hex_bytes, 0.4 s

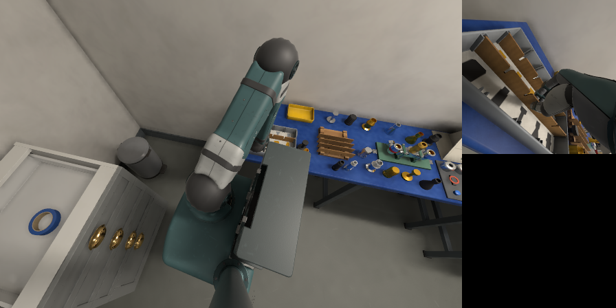R 180 818 498, 30 96 1, 26 -9 96, 0, tips 15 41 124, 22 54 125, 5 55 126. Base. Head -71 62. Camera 856, 0 88 47, 100 0 0

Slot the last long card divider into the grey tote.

800800800800800800F047F573E81F8088B581E80087E809800800800800800
